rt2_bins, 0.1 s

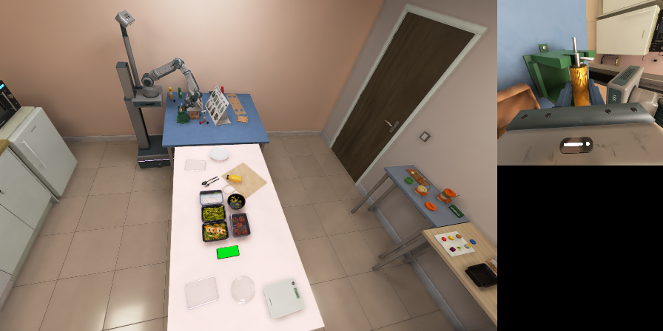R 391 -251 158, -72 4 -70, -69 3 72, 30. Base. Camera 398 -2323 1430, 27 64 -72, 96 -26 13

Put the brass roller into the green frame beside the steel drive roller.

0 128 128 126 128 128 128 210 128 128 128
